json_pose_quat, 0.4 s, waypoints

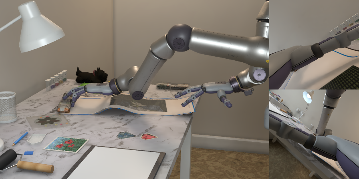R 333 278 754, 33 30 -89, 67 60 45, 106, tips 134 1 35, 29 123 134, 5 158 122, -21 151 116. L 733 514 730, 39 25 -88, -68 -57 -46, 106, tips 134 -2 35, 28 -108 138, 6 -146 129, -16 -103 134. Camera -645 1591 1284, 69 -68 -26, -70 -71 0
{"right": {"position": [0.333, 0.278, 0.754], "rotation": [0.093, 0.397, 0.889, 0.210], "gripper": 0.106, "thumb": [0.134, 0.001, 0.035], "index": [0.029, 0.123, 0.134], "middle": [0.005, 0.158, 0.122], "ring": [-0.021, 0.151, 0.116]}, "left": {"position": [0.733, 0.514, 0.730], "rotation": [0.204, -0.877, 0.415, -0.128], "gripper": 0.106, "thumb": [0.134, -0.002, 0.035], "index": [0.028, -0.108, 0.138], "middle": [0.006, -0.146, 0.129], "ring": [-0.016, -0.103, 0.134]}}

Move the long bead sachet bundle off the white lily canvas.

{"right": {"position": [0.333, 0.279, 0.753], "index": [0.028, 0.115, 0.137]}, "left": {"position": [0.733, 0.514, 0.727], "rotation": [0.199, -0.878, 0.416, -0.126], "gripper": 0.105, "thumb": [0.134, -0.001, 0.035], "middle": [0.005, -0.143, 0.132], "ring": [-0.016, -0.102, 0.134]}}
